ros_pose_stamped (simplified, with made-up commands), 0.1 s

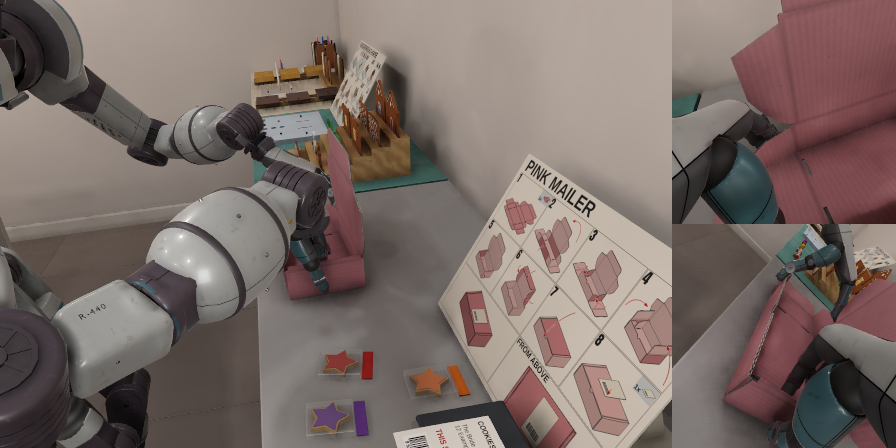R 573 -149 37, 21 -2 -98, 9 100 0, 16, tips 21 34 153, 22 88 154, 9 53 83. L 571 113 42, 2 -34 -94, -100 -4 -1, 119, tips 21 24 145, 30 -135 151, 6 -134 152. Base. Camera 518 -1003 571, 10 89 -45, 99 -15 -9
right_pose: {position: {x: 0.5734, y: -0.1493, z: 0.0372}, orientation: {x: 0.045, y: 0.994, z: -0.005, w: 0.104}}
right_gripper: {position: 0.0164}
right_thumb: {thumb_x: 0.0215, thumb_y: 0.0336, thumb_z: 0.1526}
right_index: {index_x: 0.0224, index_y: 0.0878, index_z: 0.1544}
right_middle: {middle_x: 0.0093, middle_y: 0.0531, middle_z: 0.0829}
left_pose: {position: {x: 0.5710, y: 0.1134, z: 0.0419}, orientation: {x: 0.708, y: -0.684, z: 0.128, w: 0.120}}
left_gripper: {position: 0.1190}
left_thumb: {thumb_x: 0.0214, thumb_y: 0.0242, thumb_z: 0.1454}
left_index: {index_x: 0.0303, index_y: -0.1349, index_z: 0.1505}
left_middle: {middle_x: 0.0061, middle_y: -0.1338, middle_z: 0.1519}
base: {forward: 0.0000, left: 0.0000, turn_left: 0.000}

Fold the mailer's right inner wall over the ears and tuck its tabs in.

right_pose: {position: {x: 0.5732, y: -0.1494, z: 0.0202}, orientation: {x: 0.047, y: 0.994, z: 0.021, w: 0.101}}
right_gripper: {position: 0.0145}
right_thumb: {thumb_x: 0.0215, thumb_y: 0.0366, thumb_z: 0.1526}
right_index: {index_x: 0.0224, index_y: 0.0888, index_z: 0.1544}
right_middle: {middle_x: 0.0089, middle_y: 0.0545, middle_z: 0.0933}
left_pose: {position: {x: 0.5715, y: 0.1134, z: 0.0416}, orientation: {x: 0.708, y: -0.685, z: 0.127, w: 0.120}}
left_thumb: {thumb_x: 0.0211, thumb_y: 0.0239, thumb_z: 0.1455}
left_index: {index_x: 0.0294, index_y: -0.1330, index_z: 0.1517}
left_middle: {middle_x: 0.0061, middle_y: -0.1338, middle_z: 0.1520}
base: {forward: 0.0000, left: -0.0001, turn_left: 0.000}
